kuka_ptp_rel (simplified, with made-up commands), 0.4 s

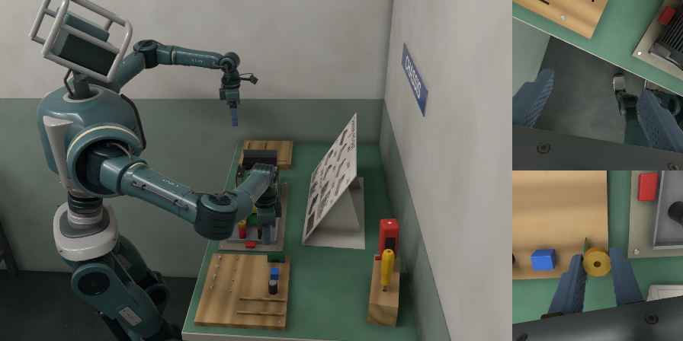R joints 75 54 -93 105 -102 78 -111, 435 -246 81, 0 0 -100, 28 96 0, 25. L joints 102 49 -105 84 -82 84 -160, 524 298 215, 0 0 -100, -24 -97 0, 84. Torso joints 449. Base. Camera 44 -1335 995, 28 81 -51, 94 -35 -4

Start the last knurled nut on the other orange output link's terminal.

R: PTP_REL {A1 1.60, A2 -8.07, A3 -0.33, A4 -2.56, A5 0.86, A6 1.47, A7 -22.79}
R: GRIP(0.2)
